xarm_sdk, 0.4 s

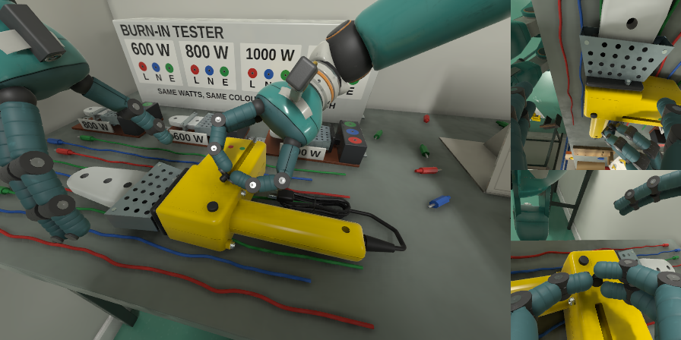R 354 97 90, -70 55 -46, 33 82 47, 4, tips 0 -12 130, 12 6 130, -12 12 131. L 320 197 111, 0 -42 -91, 100 4 -1, 126, tips 0 75 145, 12 -74 147, -12 -74 147. Base. Head 14 40. Camera 191 20 248, 75 18 -64, 23 -97 0
right.set_servo_cartesian([353.6, 96.7, 90.4, 134.5, -49.1, -164.6])
right.set_gripper_position(25)
right.move_thumb(0.0, -11.7, 130.1)
right.move_index(11.5, 6.4, 129.7)
right.move_middle(-11.5, 11.7, 131.1)
left.set_servo_cartesian([319.7, 197.3, 111.4, -179.2, 25.1, 92.6])
left.set_gripper_position(850)
left.move_thumb(0.0, 75.2, 145.3)
left.move_index(11.5, -74.0, 146.9)
left.move_middle(-11.5, -73.7, 146.8)
base.move(0.0, 0.0, 0.0)
head.move(13.6, 39.9)

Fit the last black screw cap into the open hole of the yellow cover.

right.set_servo_cartesian([352.8, 96.4, 91.1, 135.8, -41.8, -162.6])
right.set_gripper_position(0)
right.move_thumb(0.0, -9.0, 128.4)
right.move_index(11.5, 6.2, 129.0)
right.move_middle(-11.5, 6.3, 128.8)
left.move_thumb(0.0, 74.2, 145.9)
left.move_index(11.5, -74.1, 147.2)
left.move_middle(-11.5, -74.1, 146.7)
